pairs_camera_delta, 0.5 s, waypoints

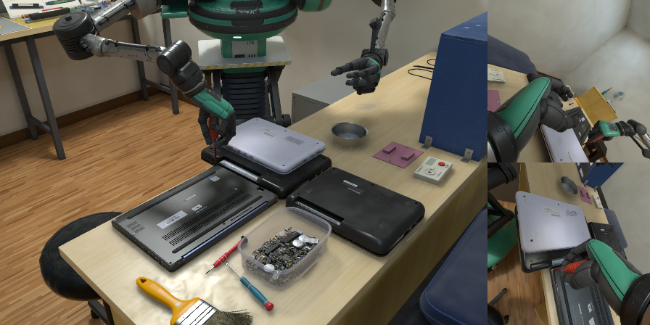R -69 -54 1056, -11 88 46, 99 7 11, 9, tips 15 33 124, 24 58 125, 5 56 125, -10 43 56, -22 42 51. L 248 -215 1085, -89 27 -38, -46 -42 78, 42, tips 15 -18 124, 23 -75 126, 6 -75 125, -10 -40 66, -21 -39 60. Base. Camera 584, -2 -86 -51

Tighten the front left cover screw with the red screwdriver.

R: position x=-1 y=+2 z=+1 rotation rx=+0.9 ry=+30.9 rz=+18.1 grip=-9 thumb thumb_x=+2 thumb_y=+16 thumb_z=-5 index index_x=-2 index_y=-10 index_z=-4 middle middle_x=+0 middle_y=-4 middle_z=-1 ring ring_x=+0 ring_y=+0 ring_z=+0 little little_x=+0 little_y=+0 little_z=+0 | L: position x=+0 y=+0 z=+0 grip=+1 thumb thumb_x=+0 thumb_y=+0 thumb_z=+0 index index_x=+0 index_y=+0 index_z=+0 middle middle_x=+0 middle_y=+0 middle_z=+0 ring ring_x=+0 ring_y=+0 ring_z=+0 little little_x=+0 little_y=+0 little_z=+0 | base forward=+0 left=+0 turn_left=+0.0
